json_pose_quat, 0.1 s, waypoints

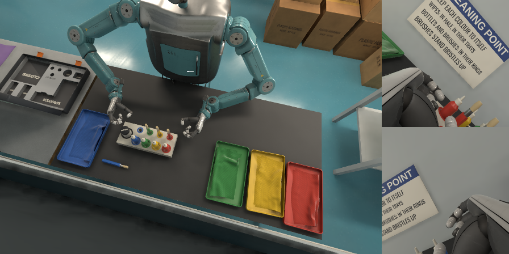R 499 -173 135, 43 88 -20, 89 -37 26, 20, tips 17 23 107, 17 71 108, 6 44 74. L 457 87 99, 46 -89 0, -89 -46 2, 20, tips 17 -22 107, 17 -71 107, 6 -44 74. Base. Camera 803 212 1003, -38 -8 -92, -25 97 2
{"right": {"position": [0.499, -0.173, 0.135], "rotation": [0.260, -0.594, -0.496, -0.578], "gripper": 0.020, "thumb": [0.017, 0.023, 0.107], "index": [0.017, 0.071, 0.108], "middle": [0.006, 0.044, 0.074]}, "left": {"position": [0.457, 0.087, 0.099], "rotation": [0.372, 0.608, -0.361, 0.602], "gripper": 0.020, "thumb": [0.017, -0.022, 0.107], "index": [0.017, -0.071, 0.107], "middle": [0.006, -0.044, 0.074]}, "base": [0.000, 0.000, 0.000]}

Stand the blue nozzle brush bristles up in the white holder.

{"right": {"position": [0.512, -0.187, 0.142], "rotation": [0.233, -0.585, -0.553, -0.545], "gripper": 0.019, "thumb": [0.017, 0.024, 0.107], "index": [0.017, 0.070, 0.108]}, "left": {"position": [0.447, 0.100, 0.105], "rotation": [0.373, 0.606, -0.363, 0.601], "gripper": 0.033, "thumb": [0.015, -0.012, 0.112], "index": [0.015, -0.082, 0.113]}, "base": [0.000, 0.001, -0.001]}
